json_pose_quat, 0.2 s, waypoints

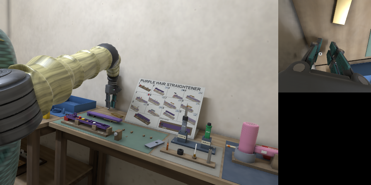R 939 203 42, 0 0 -100, -93 38 0, 27. Base. Camera -101 -634 368, 85 50 -16, 52 -85 10
{"arm": {"position": [0.939, 0.203, 0.042], "rotation": [0.002, 0.558, -0.830, 0.001], "gripper": 0.027}, "base": [0.000, 0.000, 0.000]}

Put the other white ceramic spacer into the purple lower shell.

{"arm": {"position": [0.943, 0.211, 0.035], "rotation": [-0.008, 0.558, -0.830, 0.015]}}
